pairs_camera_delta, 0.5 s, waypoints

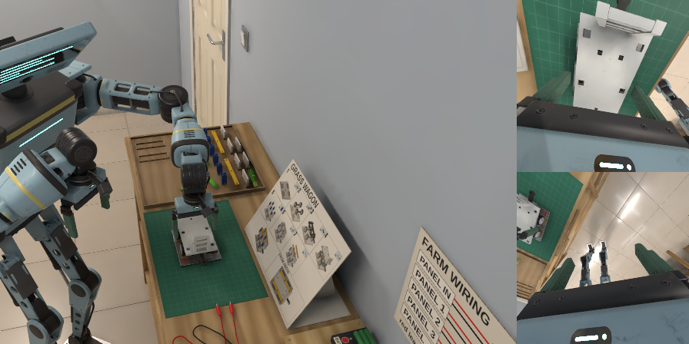R -412 112 1320, -4 81 59, -42 52 -74, 110. L -196 178 1682, -4 81 59, -95 15 -27, 110. Base. Camera 1220, 5 -81 -59

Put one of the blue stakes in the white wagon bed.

R: position x=+0 y=+1 z=+0 | L: position x=+11 y=-74 z=+22 rotation rx=+0.0 ry=+0.5 rz=+0.2 grip=-40
